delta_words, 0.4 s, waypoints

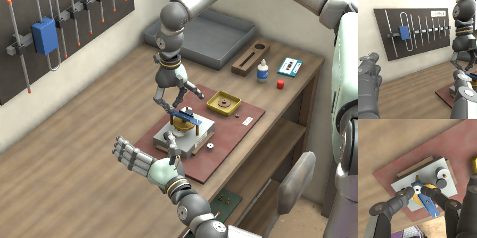R -37 1128 1373, 0 100 0, 84 1 54, 10, tips 0 -14 144, 23 94 136, 0 13 146, -23 94 136. L -98 1025 1098, -51 -14 85, 81 24 53, 126, tips 0 76 145, 23 -74 147, 0 -74 147, -23 -74 147. Base. Camera 1249, -1 65 76, 100 1 0

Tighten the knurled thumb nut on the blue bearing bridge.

R down 2 tipnear 1 cw 56 close 10t500504498i500503497m500492498r500499500 L away 1 B500500500
